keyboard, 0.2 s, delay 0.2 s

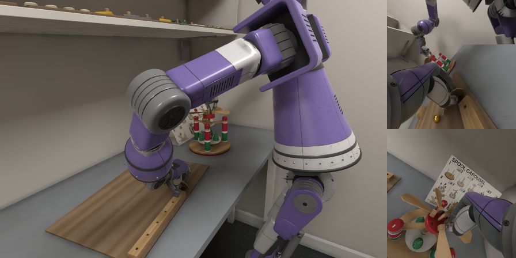R 83 294 1148, 3 100 1, -75 1 67, 1, tips 16 35 124, 16 57 126, 7 45 63, -10 43 56. L -62 461 727, 2 88 48, -53 42 -74, 16, tips 14 -32 124, 23 -62 125, 7 -62 125, -10 -40 66. Base. Camera 501, -1 33 94, 100 4 0

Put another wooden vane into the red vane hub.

R> x1
